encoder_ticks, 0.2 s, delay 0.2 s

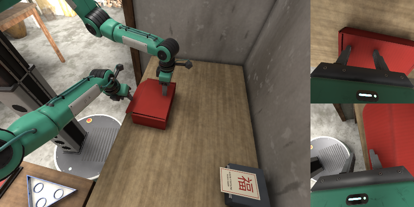R joints 30 28 -85 98 25 -53 -1, 399 -6 55, 21 34 -91, 97 -19 16, 39. L joints 28 -3 -32 64 12 -90 19, 595 35 89, 0 0 -100, -18 -98 0, 60. Torso joints 904. Base. Camera 597 -500 633, -7 62 -78, 100 7 -3
2393,2362,1080,3166,2330,1440,2035,39,2367,2010,1685,2773,2183,1028,2269,60,904,0,0,2048

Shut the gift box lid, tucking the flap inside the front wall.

2385,2355,1086,3143,2242,1456,2046,40,2366,2010,1685,2760,2182,1044,2269,60,903,0,0,2048
